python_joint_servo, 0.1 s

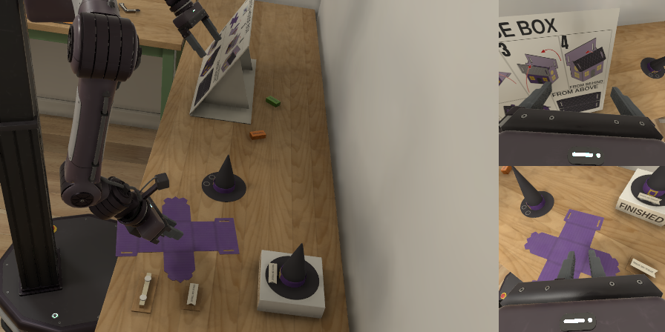R joints -10 91 -89 99 51 5 -107, 212 -458 77, 67 18 -72, 25 -97 0, 24. L joints 58 73 -99 126 -10 -27 -106, 439 143 205, 56 -43 -71, -60 -80 0, 110. Torso joints 881. Base. Camera 2 -1275 965, 32 71 -63, 94 -30 13
right.servo_j([-0.181, 1.582, -1.553, 1.736, 0.893, 0.080, -1.876])
right.gripper.move(0.024)
left.servo_j([1.014, 1.273, -1.722, 2.202, -0.176, -0.465, -1.858])
left.gripper.move(0.110)
torso.move(0.881)
base.move(0.000, 0.000, 0.000)

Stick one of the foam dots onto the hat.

right.servo_j([-0.230, 1.541, -1.596, 1.703, 1.017, -0.022, -1.780])
